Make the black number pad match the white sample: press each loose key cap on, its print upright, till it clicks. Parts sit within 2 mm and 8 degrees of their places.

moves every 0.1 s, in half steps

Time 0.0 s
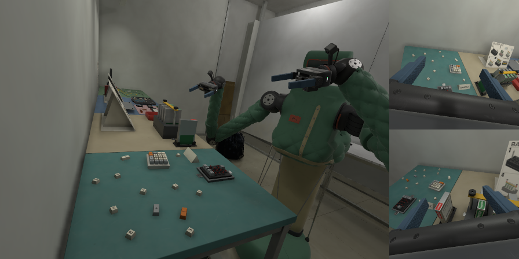C516 R510525527437535430423488563110e560619615 L573495408404529497492486599110e691564347

R503496500 L503498500
B502501499
B508505496
B515510491
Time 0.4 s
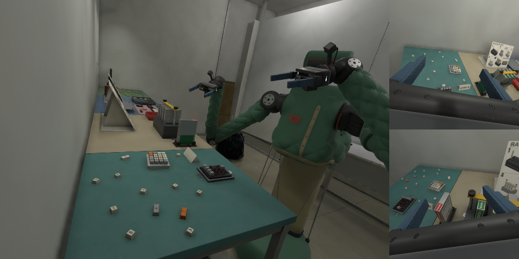C516 R509525527437535431424488564110e560619614 L571494408404529498493487599110e690564346

B522515487
B528518484
B534521481
B536523480
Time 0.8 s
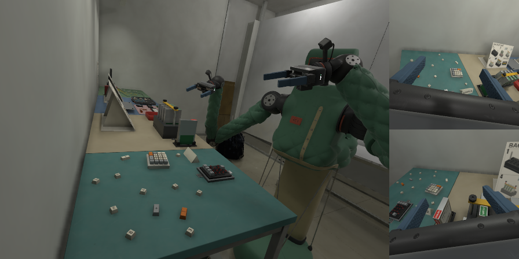C516 R504525521433535434427488568110e560619607 L560495398405530503498486599110e677564332

B537524480
B537524479
B534522480
B531520483
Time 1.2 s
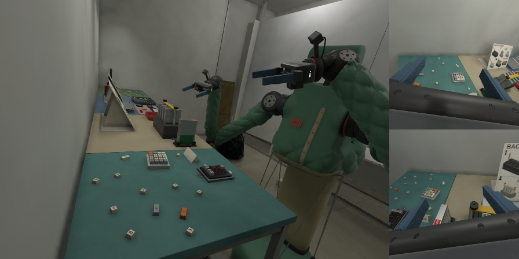C516 R498525515429535439432488572110e560619598 L547495389405530508505486599110e659564316

B526517486
L504496501 B519513489
B512508493
hold
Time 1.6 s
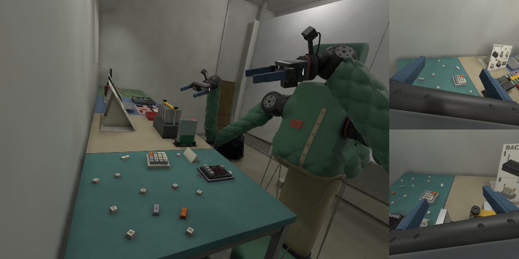C516 R495525512428535441434488574110e559619592 L540495385405529511507486599110e648564307

hold
L486520502500500493500
L465550494502500487460
L447576488503500480460
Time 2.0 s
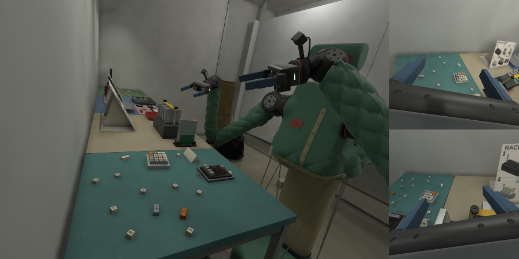C516 R495525513428535440434488574110e559619592 L535502385407536511506485599109e647566308

L437592488502500474460
L433598493500502470460
L434600496498502469460
L432602495497502470462
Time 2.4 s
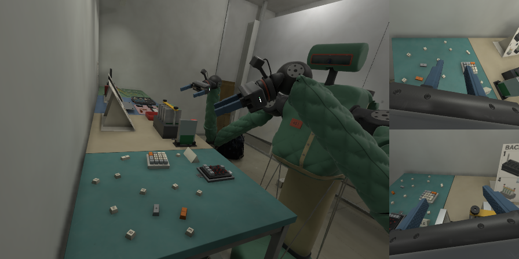C516 R495525513428535441434488574110e559619592 L520525384418556512504484599032e642570312

L433600493496502472500
L433602490494502471500
L434598491491504471500
L435598494490504473500
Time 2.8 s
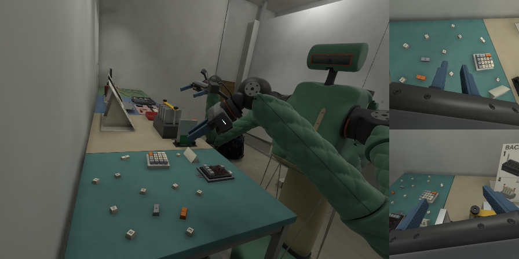C516 R495525513428535441434488574110e559619592 L504548382433573511504489599026e633571317

L434602496490504473500
L435598494489504475500
L436598493489506475500
L442588495488506479500
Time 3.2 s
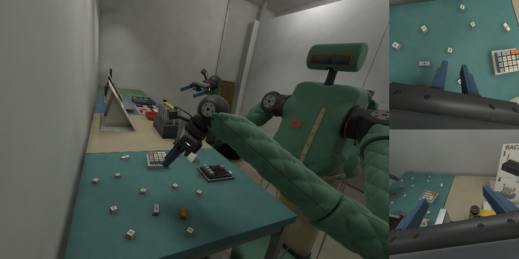C516 R495525513428535441434488574110e559619592 L488571381450586507506495600026e622571324

L448580496489504482500
L464560498492502487500
L477542498495502494500
L490516497
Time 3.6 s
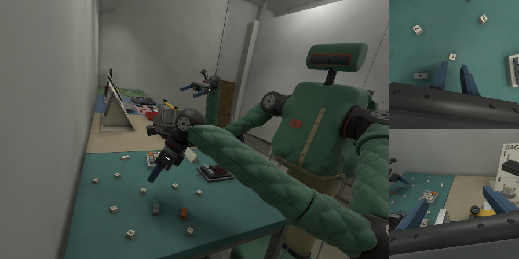C516 R495525513428535440434488574110e558619592 L481584380457590503508500600026e615571330

hold
L503496500500500500500
hold
hold
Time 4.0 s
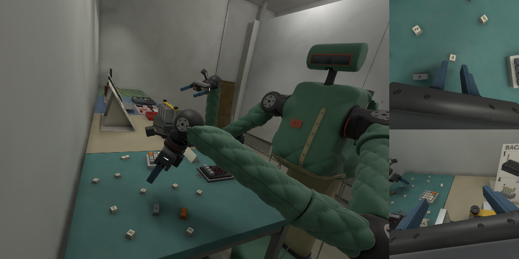C516 R495525513428535440434488574110e559619592 L480584380457590503508500600026e615571330

Le496478492
Le498450479
Le498438476
Le497442480
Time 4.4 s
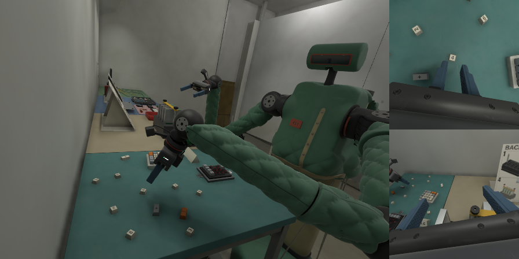C516 R495525513428535441434488574110e559619592 L480584380457590503508500600026e615562326

Le496440482
Le493436485
Le494436488
Le495436489
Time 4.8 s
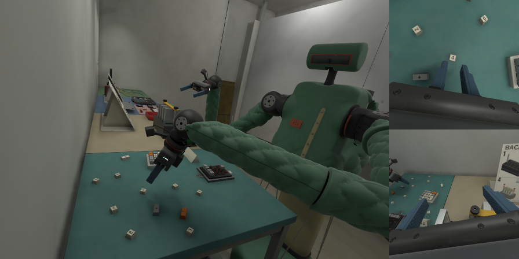C516 R495525513428535440434488574110e559619592 L480584380457590503508500600026e616548321

Le492440494
Le488442499
Le490440500
Le492452501
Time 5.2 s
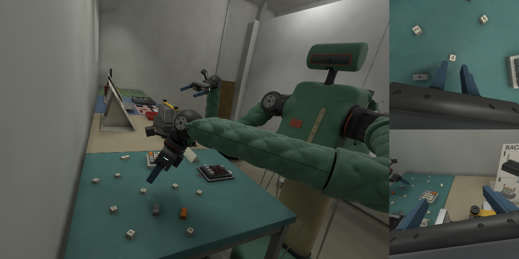C516 R495525513428535440434488574110e559619592 L480584380457590503508500600026e616533319

hold
hold
hold
hold
hold
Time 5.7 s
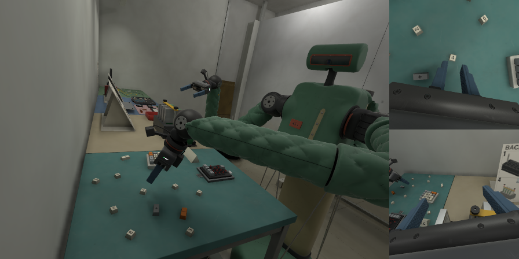C516 R495525513428535440434488574110e558619592 L480584380457590503508500600026e616530318

L490510500
L478524499
L476530499500502500500
L478528499
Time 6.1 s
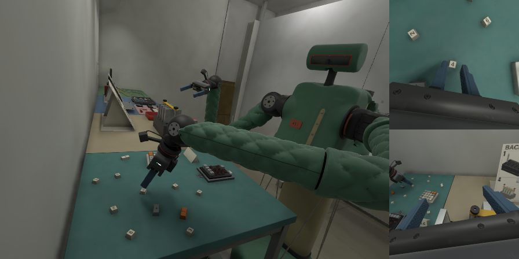C516 R495525513428535440434488574110e558619592 L476589380458591504509500600026e613533321

L484522501
L490518500
L496514499
L498510499
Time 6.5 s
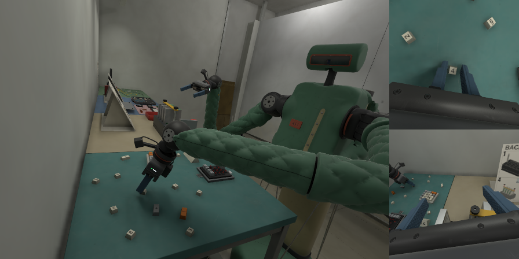C516 R495525513428535440434488574110e558619592 L473594380457590504509500600026e611535323

hold
L503500500500500500485
hold
hold
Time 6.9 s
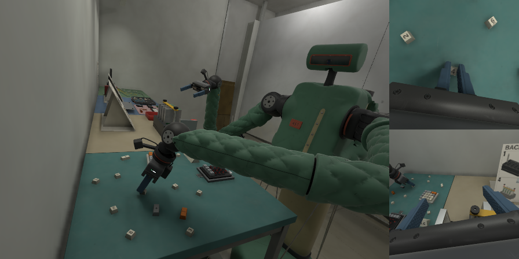C516 R495525513428535440434488574110e558619592 L473595380458590504509500600014e610536323

hold
L504494501
L515478506500498500500
L531460515500494500500
L555452530500488500500
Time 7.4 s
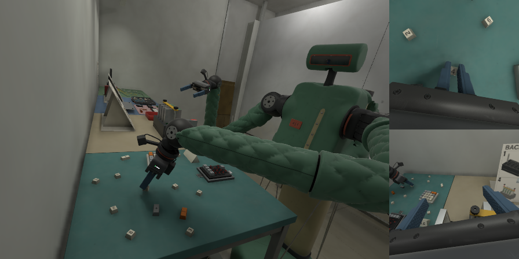C516 R495525513428535440434488574110e558619592 L476590382457590503507500600014e612534321

L578456545500482500500
L592462550500480500500e519480484
L599470555500480500500e518480486
L603478556501478498500
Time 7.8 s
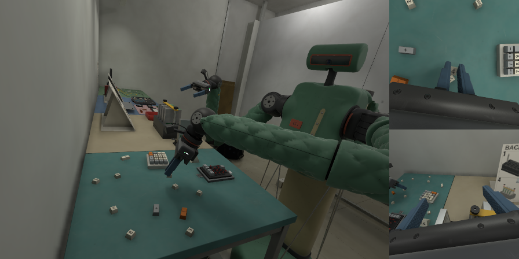C516 R496525513428535440434488574110e558619592 L494583393457590496493500600014e618528317

L603482559501476498500
L602486557501476498500
L603490559500478500500e499496502
L606496558500478500500
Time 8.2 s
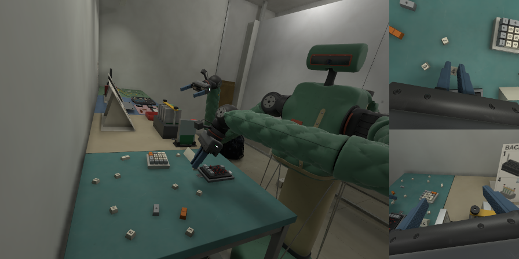C516 R495525513428535440434488574110e558619592 L516580405458590489475500597014e621527315

L602500557500478497500
L591506552500480497500
L578510545501482498500e483514513
L559516531501486498500e486514512
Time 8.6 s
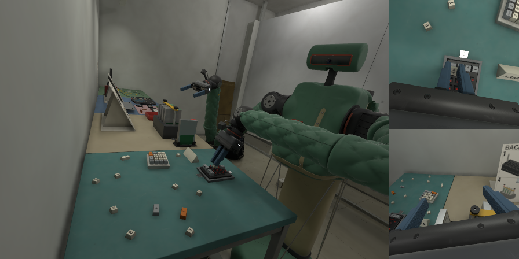C516 R495525513428535440434488574110e558619592 L536581417460590483461500592014e619528316

Re501502498 L539518521500492500500e488514509
L520512510
hold
L503496500
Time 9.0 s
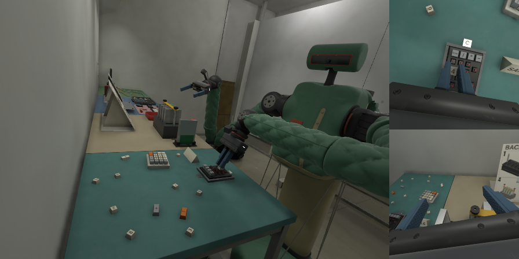C516 R495525513428535440434488574110e558619592 L541584419461590482458500591014e618530317

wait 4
L503496500
hold
hold
hold
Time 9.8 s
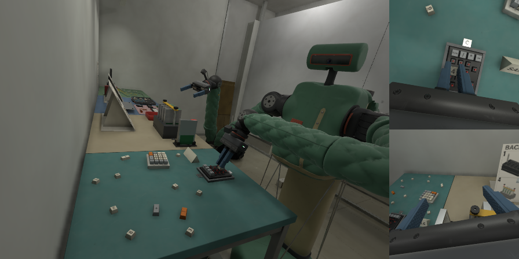C516 R495525513428535440434488574110e558619592 L541584419461590482458500591014e618530317

L502508497
L502518497500498500500
L502520497
L501516498
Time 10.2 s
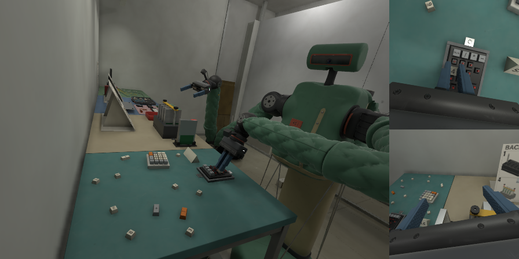C516 R495525513428535440434488574110e558619592 L541588419461590481457500590014e618532317

L503510500
L503508500
L501508498
L501510498
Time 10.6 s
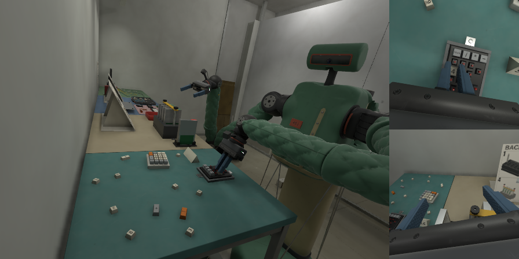C516 R496525513428535440434488574110e558619592 L541590419461590481457500590014e618533317

hold
hold
L503502500
L503496500500500500510
L503496500500500500506
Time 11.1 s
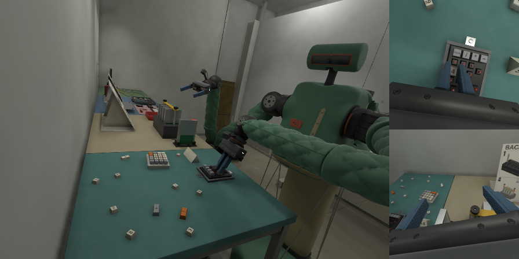C516 R495525513428535440434488574110e558619592 L541590419461590481457500590020e618534317

hold
L503496500
L501492498
L493476490500494500500
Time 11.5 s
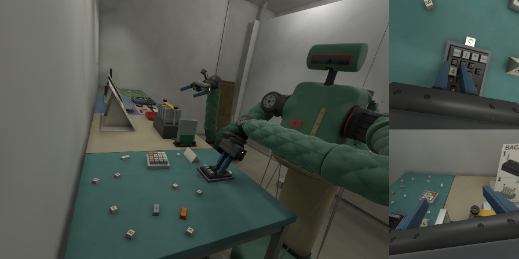C516 R495525513428535440434488574110e558619592 L541589419461590481457500590020e618533317

L479462477500484500506
L458460456500468500500e489476505
L440466436500456500500
L430474426500448500500
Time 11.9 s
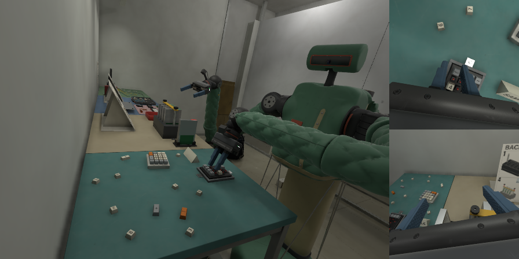C516 R495525513428535440434488574110e558619592 L531582410466590473438500578026e617529318

L428480422500446500500
L429488421500446500500
L426492418499444502500e471498523
L428496422499446502500
